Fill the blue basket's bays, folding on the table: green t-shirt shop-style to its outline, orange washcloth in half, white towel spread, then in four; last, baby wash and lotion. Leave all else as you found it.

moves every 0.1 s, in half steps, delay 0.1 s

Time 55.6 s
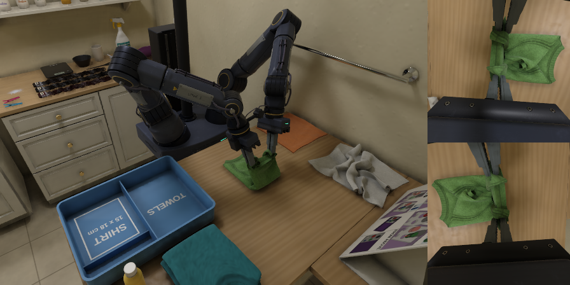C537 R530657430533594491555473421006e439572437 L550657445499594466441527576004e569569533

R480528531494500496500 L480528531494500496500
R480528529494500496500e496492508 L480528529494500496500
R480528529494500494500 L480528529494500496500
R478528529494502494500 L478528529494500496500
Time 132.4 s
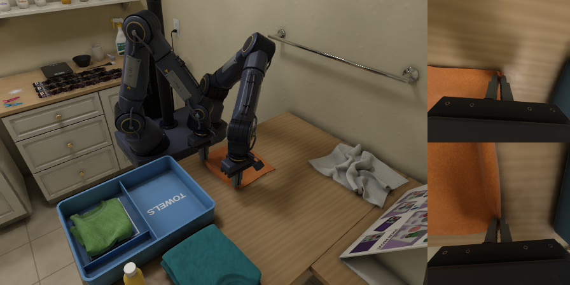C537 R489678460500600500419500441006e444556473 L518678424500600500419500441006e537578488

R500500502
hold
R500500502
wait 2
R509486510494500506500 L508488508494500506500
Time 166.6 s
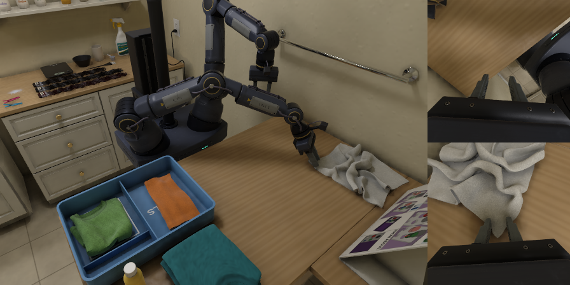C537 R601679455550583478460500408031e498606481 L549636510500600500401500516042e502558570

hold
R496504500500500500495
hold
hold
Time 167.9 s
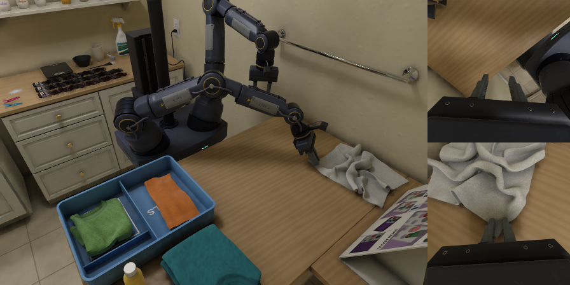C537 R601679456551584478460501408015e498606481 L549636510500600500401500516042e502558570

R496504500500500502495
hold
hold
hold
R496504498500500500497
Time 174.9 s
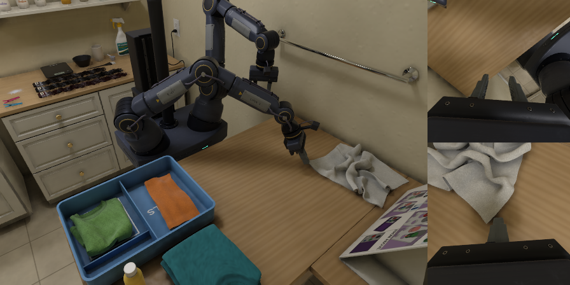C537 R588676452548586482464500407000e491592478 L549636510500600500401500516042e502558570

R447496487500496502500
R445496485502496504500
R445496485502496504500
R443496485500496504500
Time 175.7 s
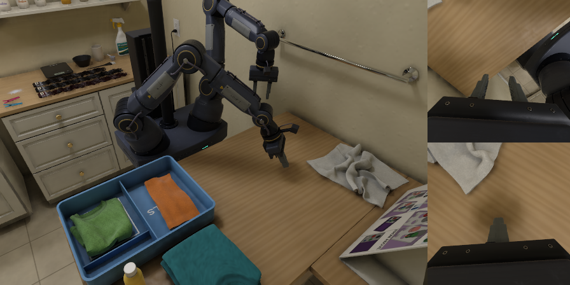C537 R566675446545588485470499405000e478576471 L549636510500600500401500516042e502558570

R441496485500496504500
R439496485500496504500
R439496485
R439496485500496502500
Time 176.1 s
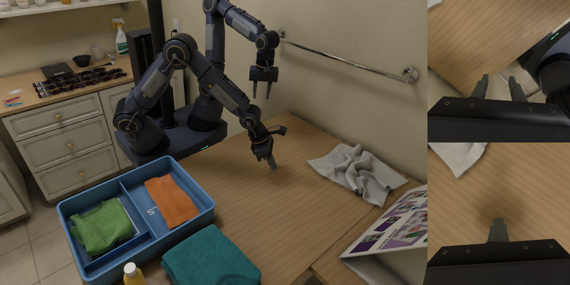C537 R554674443544589487473500404000e471571466 L549636510500600500401500516042e502558570

R441496487500496504500
R443494487502496504500
R445494487502496504500
R445496487500496502500
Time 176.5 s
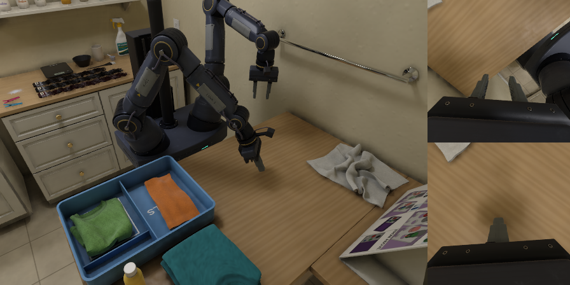C537 R541673439542590489476500403000e462565460 L549636510500600500401500516042e502558570

R445496487500496502500
R445494487502496504500
R449494489502496504500
R453496491500496504500e470488494
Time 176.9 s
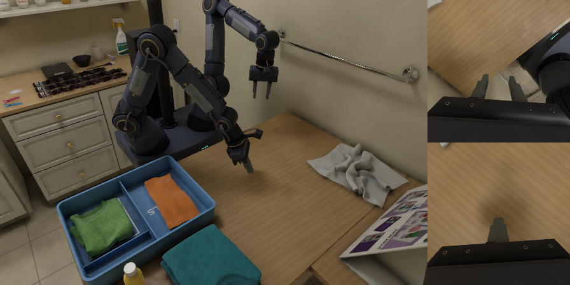C537 R532673437541591491479500402000e456562457 L549636510500600500401500516042e502558570

R456496492500496502500
R458494492500496502500 L498498500
R459494490500496504500
R464494492500496504500
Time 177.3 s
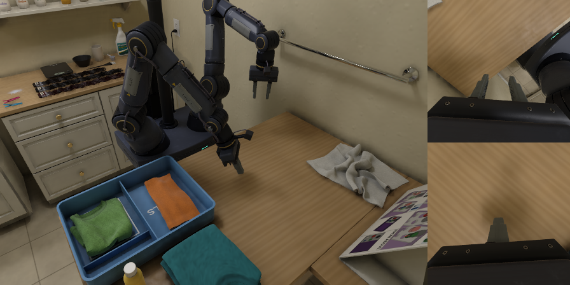C537 R523672435540592492481500402000e449560455 L549636510500600500401500516042e502558570

R466496494502496504500
R472496496
R482498497500498502500
hold
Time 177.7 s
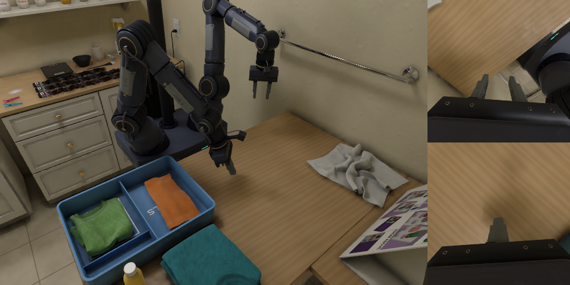C537 R516671433538593494484501401000e444559453 L549636510500600500401500516042e502558570

hold
hold
R496490500500494502514 L509500489500496500500
R490480499500490506509 L523500477500490500500
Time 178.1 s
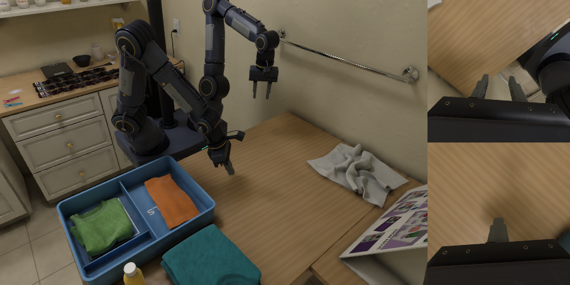C537 R515671433537593494485500401000e443559453 L549636510500600500401500515042e502558570

R486474495498488508500 L530500468500488500500
R484470495499488510511 L534502464500488500500
R482470493499488510500 L538504460500488498500
R477470491498488508506 L544506456500486498504
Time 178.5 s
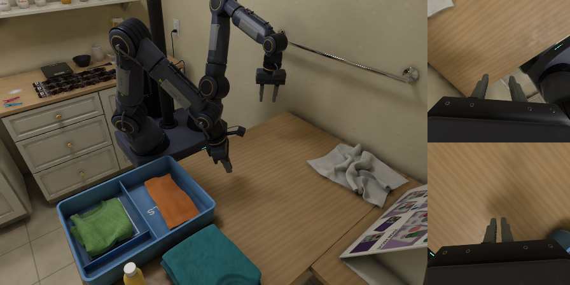C537 R512665432531595497495499400008e438557453 L557637502500600500400500506042e512556562

R473468489498488508500 L545508451500486500500
R469468490499488510503 L547510449498488500500
R467470488501490510500 L549512447498488498500
R463470486498488508504 L551514447500488498500
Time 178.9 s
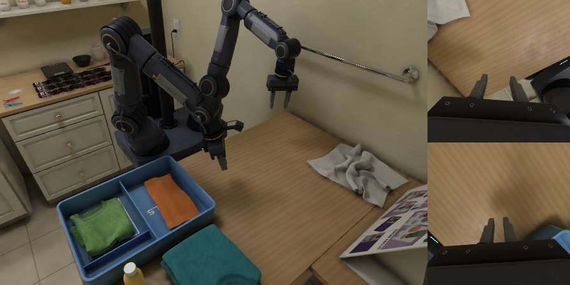C537 R507659430525597498502498400018e434556453 L566639493499600500400499498046e521556555

R461472484498488508500 L551518445500488498500
R459474486499488510504 L551522445500488500500
R457476484499488510500 L553526443500488500500
R457478484499488510504 L551528445500488498503
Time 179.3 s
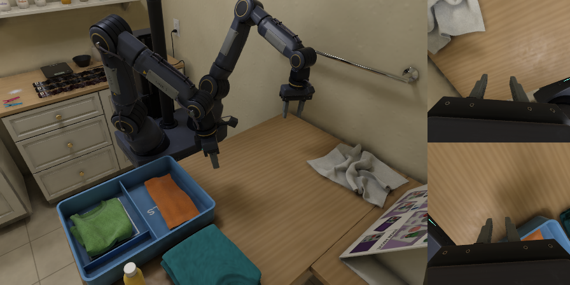C537 R499654427519598500511497401026e427555453 L577643481499600500401499489046e534559544

R457480484500490508500 L549530445498488498500
R457482484500488508503 L547534447498488498500
R457484482499488510500 L547538449498488500500
R459484484499488510504 L544540454500488500503
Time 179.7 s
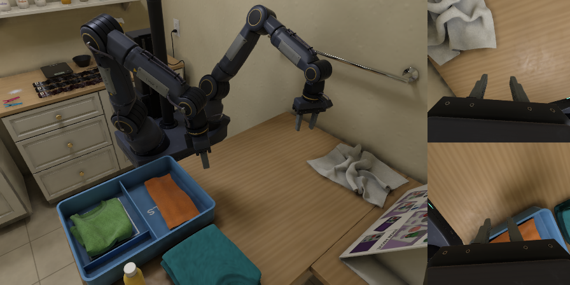C537 R490650423513599501520498402033e421555453 L587650469500600500402500480049e545564532

R459486486499488510500 L540544458500488498496e544538456
R459488486498488508504 L536548460500488498500
R463490488498488508500 L530548466498488498500
R467492488499488510503 L527550473498488498507
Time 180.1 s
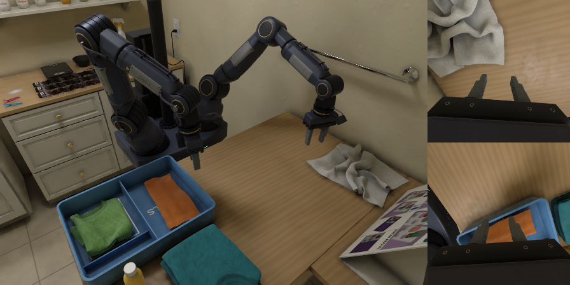C537 R483647420507600501528499404041e416555453 L596660460500600500404500472045e554572522

R471492490499488510500 L519548479500488498500
R475492491500490508500 L513548483500488500500
R482494495500494506500 L507544490500488500500
L506540496500488500500
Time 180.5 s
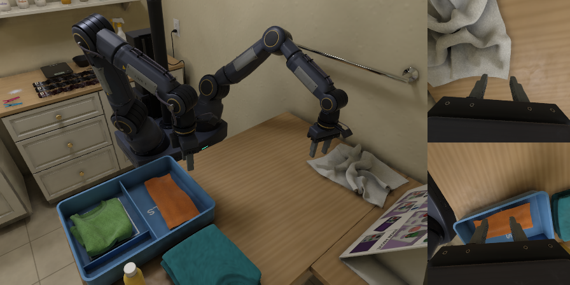C537 R477646418501600501536500407044e415555453 L600670456500600500407500464046e558579515

L502536498
L500534500
L498526502
L498520502
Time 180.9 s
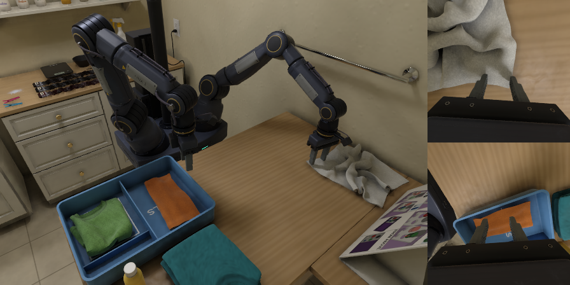C537 R477646418500600501536501407044e415555453 L601678455500600500409500460046e561582512

L498514500
L498510500
hold
hold
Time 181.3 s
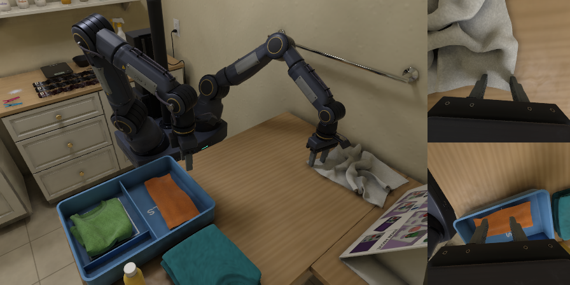C537 R477646418500600501536501407044e415555453 L600680455500600500409500460046e561583512

L498504500500500500493
hold
hold
L498504502498500500504
hold
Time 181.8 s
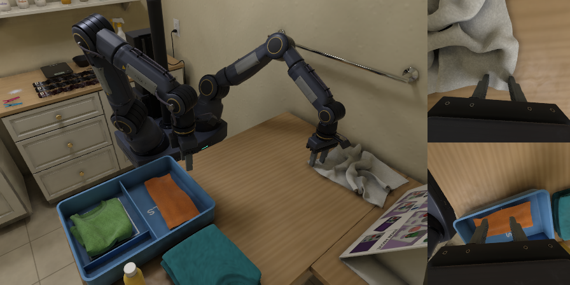C537 R477646418500600501536501407044e415555453 L601680455500600500409500459039e561583512

hold
hold
L496504502502500500494
hold
L496504502500500502500
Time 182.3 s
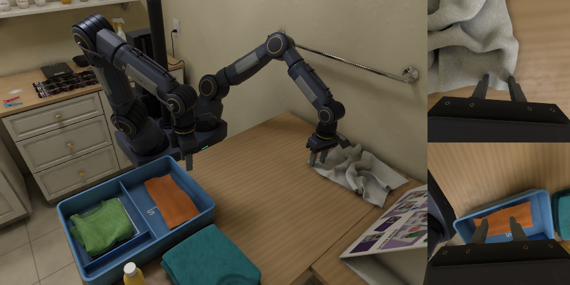C537 R477646418500600501536501407044e415555453 L601680455501600500409500459040e561583512

hold
L498504502500500502494
hold
L498504502500500500500
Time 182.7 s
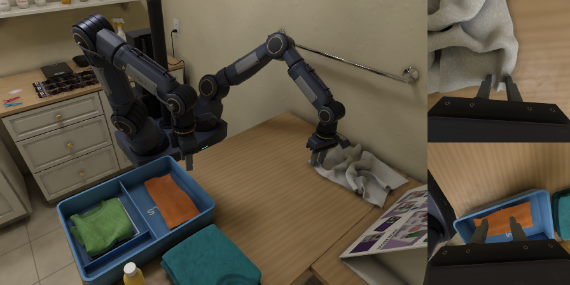C537 R477646418500600501536501407044e415555453 L601680455500600500409500459028e561583512

hold
L496504502500500500494
hold
hold
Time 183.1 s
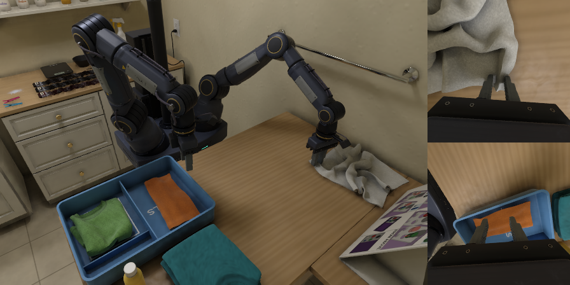C537 R477646418500600501536501407044e415555453 L601680455500600500409500459022e561583512

hold
L496504500500500500494
hold
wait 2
L498504502500502502493
